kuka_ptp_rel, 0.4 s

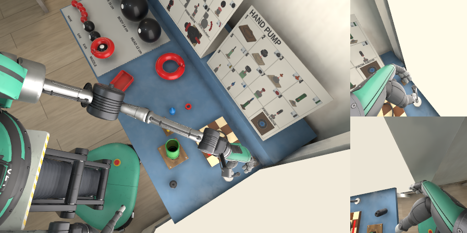R joints -36 -5 -18 139 -23 -72 107, 321 -115 941, 52 55 -65, 21 -82 -52, 96, tips 15 -12 123, 21 106 124, 4 106 125, -13 107 122, -28 104 102. L joints 47 6 -30 47 20 -43 47, 694 98 923, 15 -42 -89, -94 -33 -1, 36, tips 15 -22 124, 23 -73 125, 6 -73 125, -10 -40 66, -21 -39 60. Torso joints 386. Camera 474 12 1759, -3 30 -95, 100 10 0

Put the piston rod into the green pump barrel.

R: PTP_REL {A1 -0.05, A2 0.00, A3 -0.06, A4 0.03, A5 -0.07, A6 0.02, A7 0.03}
L: PTP_REL {A1 1.77, A2 -2.76, A3 -0.28, A4 -7.31, A5 -0.51, A6 4.57, A7 -0.50}
L: GRIP(23.6)
L: SET_thumb({thumb_x -0.8, thumb_y -5.1, thumb_z 0.1})
L: SET_index({index_x 0.0, index_y 5.3, index_z 0.0})
L: SET_middle({middle_x 0.0, middle_y 7.5, middle_z 0.0})
